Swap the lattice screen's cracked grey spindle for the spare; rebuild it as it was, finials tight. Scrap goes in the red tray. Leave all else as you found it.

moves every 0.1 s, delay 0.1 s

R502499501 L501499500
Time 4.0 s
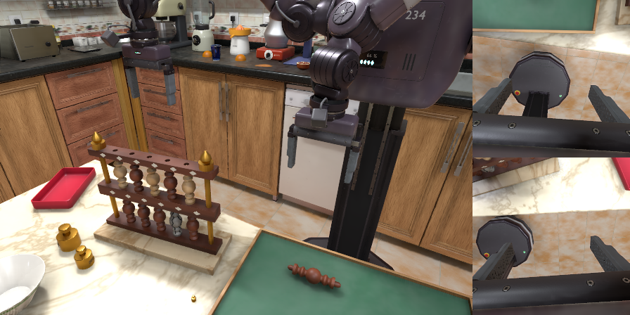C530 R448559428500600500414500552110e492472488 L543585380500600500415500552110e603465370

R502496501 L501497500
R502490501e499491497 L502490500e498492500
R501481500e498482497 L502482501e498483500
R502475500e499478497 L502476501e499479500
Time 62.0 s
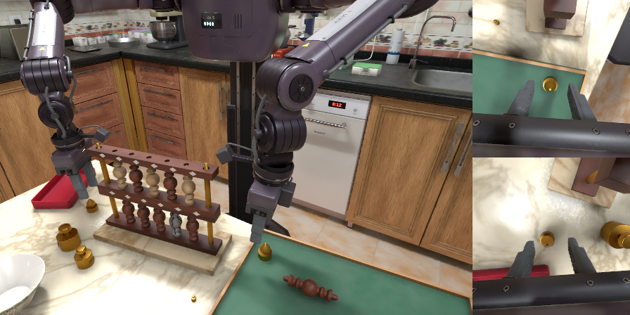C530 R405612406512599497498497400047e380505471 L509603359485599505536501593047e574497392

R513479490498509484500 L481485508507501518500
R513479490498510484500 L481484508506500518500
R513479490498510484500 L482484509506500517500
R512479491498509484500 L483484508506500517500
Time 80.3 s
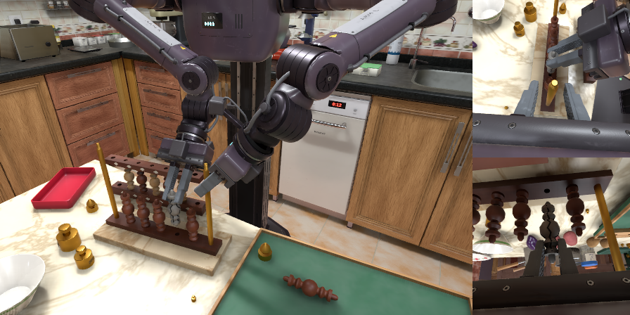C530 R465597374475571434593500464018e424500434 L483583368438574525536500593036e583502396

R499470522500507492500 L509494498
R497465526500509490500e483485505 L513492497
R493467527500511489500e486476507 L516491495
R488474525501512488500e486470509 L519492492
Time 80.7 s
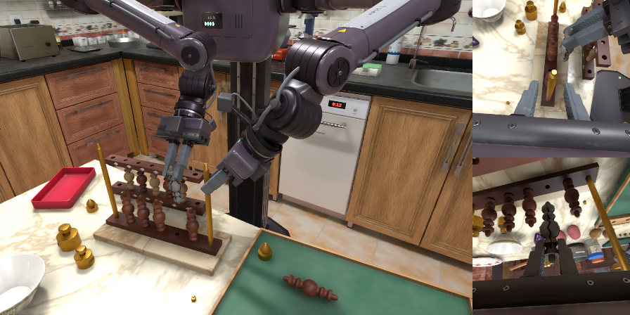C530 R465585383477574436588489455018e417496437 L487581367438574524536500593036e586500397

R482482522501512488500e481472513 L521495490500501499500
R476490519501512487500e472483518 L522498488499501499514
R472496516501512486500e462496524 L523501486499501499500
R470499515501513486500 L525503485500502499500
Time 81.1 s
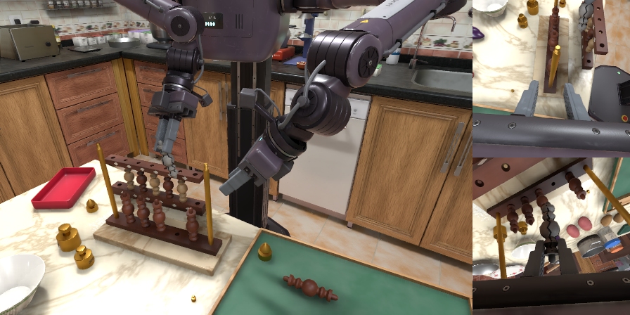C530 R458577392480578441575473439018e408485443 L497579362438575525537500593036e589498399

R470500515501513487500 L526505484
R470501515501512487500 L527507483500502499500
R470501515501512487500 L529508482499502499500
R470500515501512486500 L528507481499502499500
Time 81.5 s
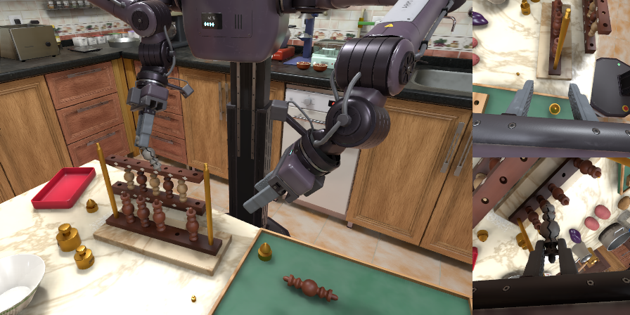C530 R444577399485582445555460426018e390486457 L508582353440575526540500592050e588498398

R470500514500512486500e469506549 L528508482
R469500514500512487500 L528508482499502499500
R470500514501512487500 L529509482
R470500514501513486500 L528509481500502499500
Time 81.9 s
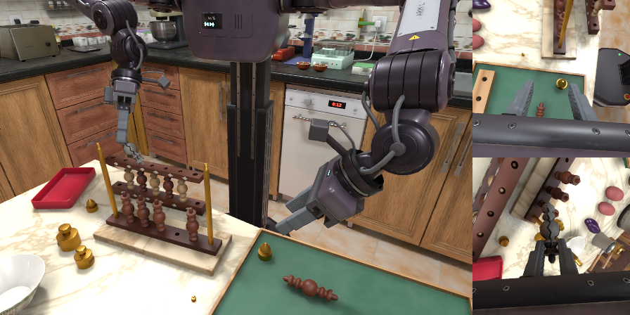C530 R431577405493585447531452418018e377489479 L521585344441576527542500591050e583498395

R470500514500513486500 L528509482500502499500e474505489
R470500514500512487500 L525507483499501499500e477509492
R470500515501512487500 L522505486499501499500e479513493
R470500514501513487500 L516504491499501499500e483513495
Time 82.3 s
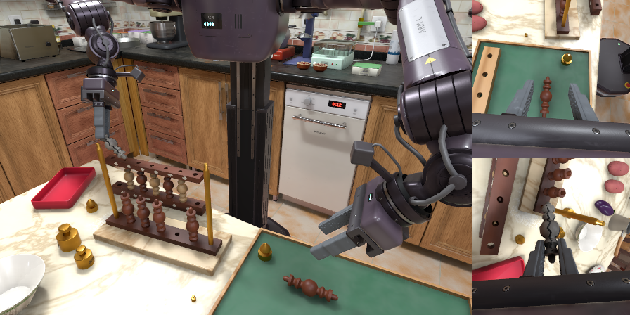C530 R418577411501586448504448415018e372494503 L533589335443577529545500589050e573500392

R471502514501512487500 L510502494
R472504514501512487500 L506501498
R473507514500513486500
R475509514500513486500
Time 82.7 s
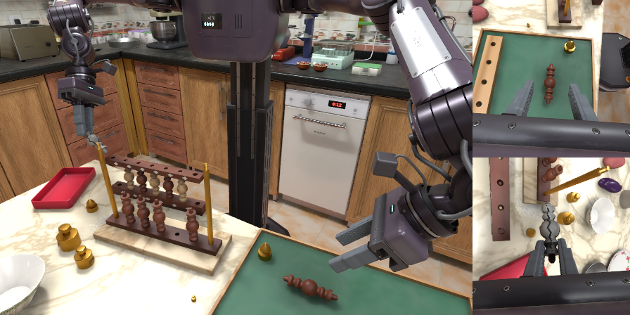C530 R405578417509585448477451416018e373498521 L538591331444578529546500589050e569504391

R475511515501512487500
R476512515501512487500
R476512514500512487500
R476513515500513487500
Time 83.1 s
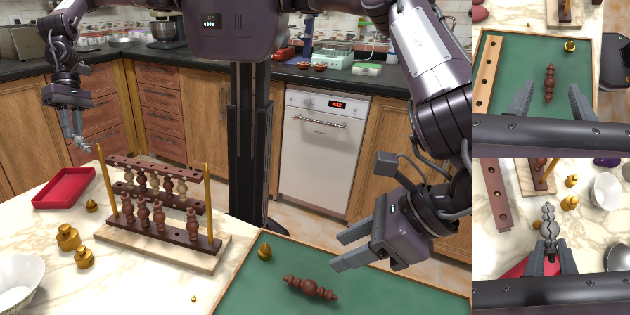C530 R394583424516583446451459423018e376501532 L538591331444578528546500589050e569504391

R476512515501513487500
R476512514501512487500
R476513513500512486500
R479514513500512486500
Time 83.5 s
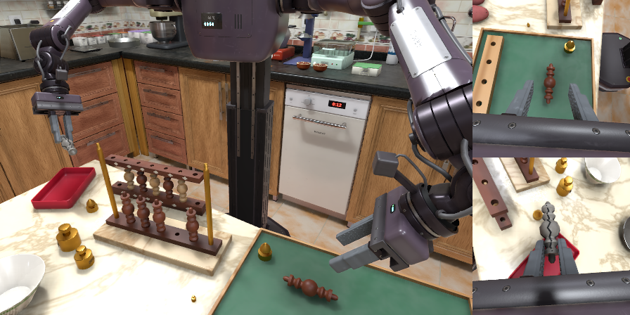C530 R383589430522579443430472434018e379502538 L538591331444578528546500589050e569504391

R482515511501513487500
R487517508501513487500
R492519504500512488500
R496517503500509490500
